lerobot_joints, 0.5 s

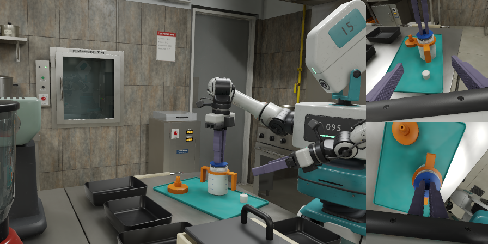R joints -30 117 47 118 -63 90 -52, 362 -309 130, 0 0 -100, -99 -13 0, 11. L joints 127 22 -128 130 139 14 151, 339 -133 131, 12 -90 -43, -99 -13 0, 112. Torso joints 276. Base. Camera 1259 426 407, -69 -71 -13, -72 69 3
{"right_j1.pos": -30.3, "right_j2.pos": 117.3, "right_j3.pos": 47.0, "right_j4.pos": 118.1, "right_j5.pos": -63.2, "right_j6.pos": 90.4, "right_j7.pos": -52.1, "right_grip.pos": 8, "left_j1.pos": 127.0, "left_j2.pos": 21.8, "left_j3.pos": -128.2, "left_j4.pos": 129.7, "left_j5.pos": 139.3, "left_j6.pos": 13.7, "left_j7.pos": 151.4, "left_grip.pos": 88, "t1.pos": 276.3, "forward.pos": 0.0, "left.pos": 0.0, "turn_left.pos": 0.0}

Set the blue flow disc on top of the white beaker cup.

{"right_j1.pos": -30.9, "right_j2.pos": 116.9, "right_j3.pos": 46.3, "right_j4.pos": 118.9, "right_j5.pos": -64.2, "right_j6.pos": 89.3, "right_j7.pos": -51.8, "right_grip.pos": 23, "left_j1.pos": 127.0, "left_j2.pos": 21.8, "left_j3.pos": -128.1, "left_j4.pos": 129.7, "left_j5.pos": 139.4, "left_j6.pos": 13.6, "left_j7.pos": 151.4, "left_grip.pos": 88, "t1.pos": 276.3, "forward.pos": 0.0, "left.pos": 0.0, "turn_left.pos": 0.0}
